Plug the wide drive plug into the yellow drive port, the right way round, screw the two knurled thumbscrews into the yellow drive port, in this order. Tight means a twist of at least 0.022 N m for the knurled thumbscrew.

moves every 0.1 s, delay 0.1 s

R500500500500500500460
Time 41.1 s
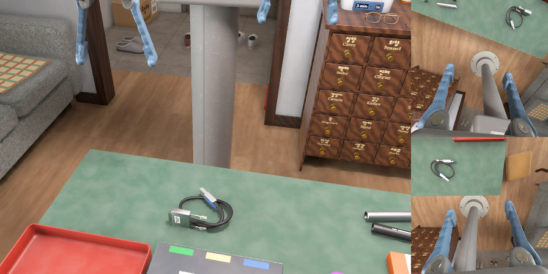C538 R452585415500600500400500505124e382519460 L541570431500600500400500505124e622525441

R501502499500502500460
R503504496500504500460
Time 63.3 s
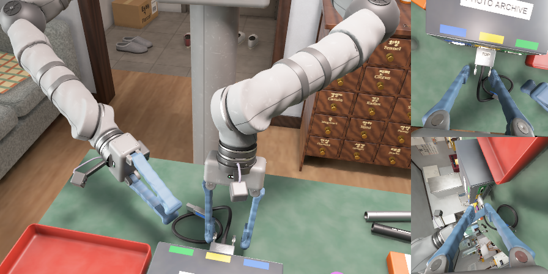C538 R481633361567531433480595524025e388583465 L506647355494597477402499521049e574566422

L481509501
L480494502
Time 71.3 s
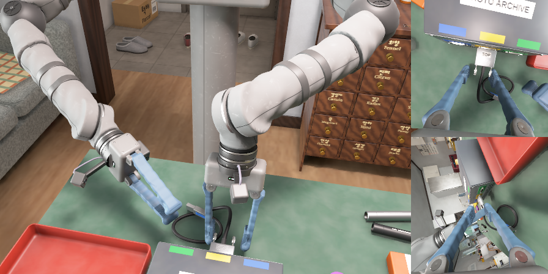C538 R481633361567531433480595524025e388582465 L506648355494597477402499521049e573567422

L478499502e479493496
L481483503e487483494
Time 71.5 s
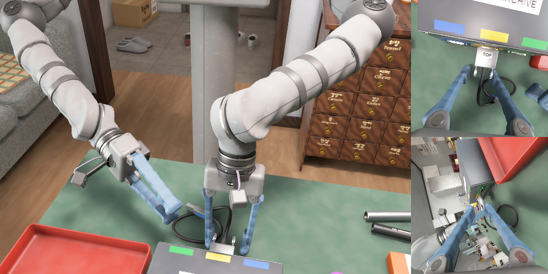C538 R482633360567532433479595524025e388582465 L504650355495597477402500520048e570567421

R499500500 L493475501
L495473501
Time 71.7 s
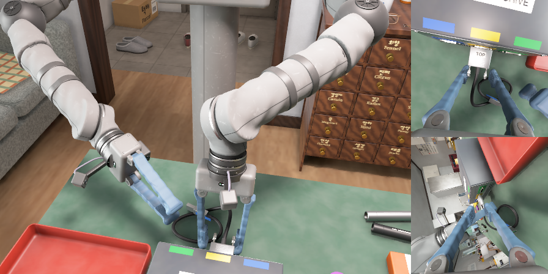C538 R482633360567532433479595524025e388582465 L503648355495597477402500519049e570564421

R500500501 L503479500
L515487499
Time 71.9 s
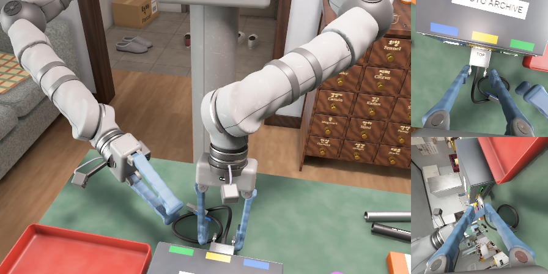C538 R481633360567531433479595524025e388583465 L503644355495597477402500519049e571562420

L519498498
R500500500 L518514498
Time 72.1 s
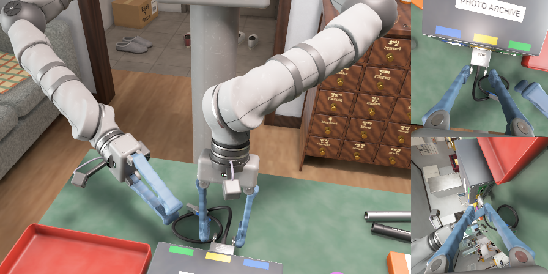C538 R481633361567531433480595524025e388583465 L504642355495597477402499520048e573561420

R500500499 L509524499
L507527500
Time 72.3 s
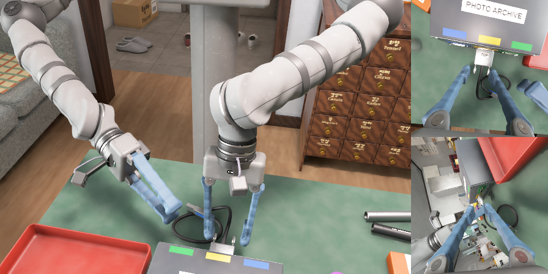C538 R481633361567531433480595524025e388583465 L505643355493597476402498521049e574562420

L506522499
R500500500
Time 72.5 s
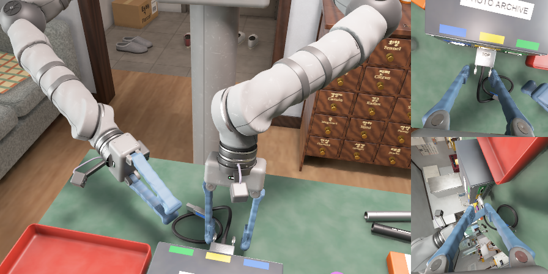C538 R481633361567531433480595524025e388582465 L506647355493597476402498521048e574564421

L505509499
R500500500
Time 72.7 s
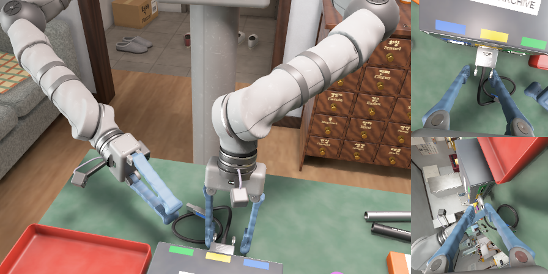C538 R481633361567531433480595524025e388582465 L506649355494597477402499521049e573565421

hold
hold
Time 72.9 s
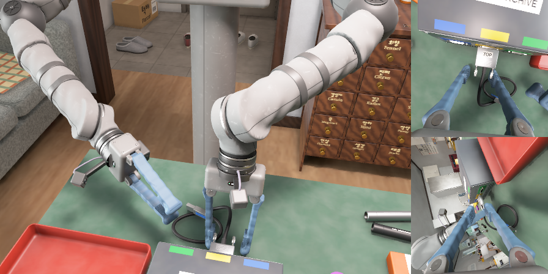C538 R481633361567531433480595524025e388582465 L506649355494597476402499521048e573565421

L491504501
L479502502
